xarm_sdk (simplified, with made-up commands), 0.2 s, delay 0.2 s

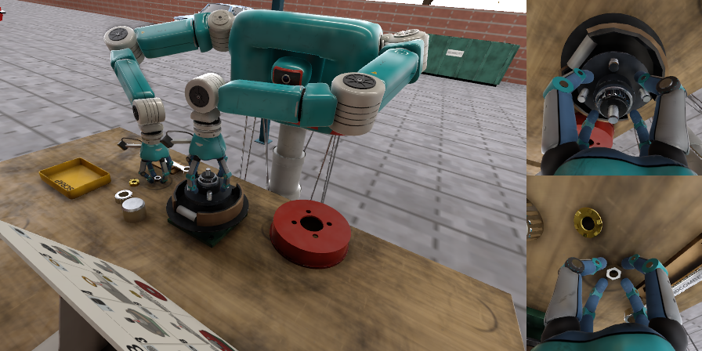R 361 -301 12, 0 0 -100, -97 23 0, 33, tips 0 -23 123, 23 0 123, 0 23 123, -23 0 123. L 425 -60 123, 0 0 -100, -10 -99 0, 75, tips 0 44 123, 45 0 123, 0 -45 123, -44 0 123. Base. Camera 872 271 488, -78 -33 -53, -44 89 9
right.set_servo_cartesian([361.0, -300.8, 12.0, 179.9, 0.1, -103.0])
right.set_gripper_position(224)
right.move_thumb(0.0, -23.5, 122.8)
right.move_index(22.9, 0.0, 122.7)
right.move_middle(0.0, 23.1, 122.8)
right.move_ring(-22.9, 0.0, 122.8)
left.set_servo_cartesian([424.6, -60.1, 122.8, -179.9, 0.1, -5.8])
left.set_gripper_position(509)
left.move_thumb(0.0, 44.3, 123.4)
left.move_index(44.9, 0.0, 123.1)
left.move_middle(0.0, -44.6, 123.4)
left.move_ring(-44.5, 0.0, 123.4)
base.move(0.0, 0.0, 0.0)

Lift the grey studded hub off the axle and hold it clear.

right.set_servo_cartesian([360.8, -301.3, 9.9, 179.8, 0.0, -103.1])
right.set_gripper_position(266)
right.move_thumb(0.0, -26.5, 123.8)
right.move_index(26.9, 0.0, 123.8)
right.move_middle(0.0, 25.7, 123.5)
right.move_ring(-26.3, 0.0, 124.0)
left.set_servo_cartesian([424.5, -59.7, 115.4, -179.9, 0.0, -5.8])
left.set_gripper_position(239)
left.move_thumb(0.0, 22.2, 120.0)
left.move_index(19.4, 0.0, 118.5)
left.move_middle(0.0, -19.4, 118.6)
left.move_ring(-19.0, 0.0, 118.6)
base.move(0.1, 0.0, 0.0)
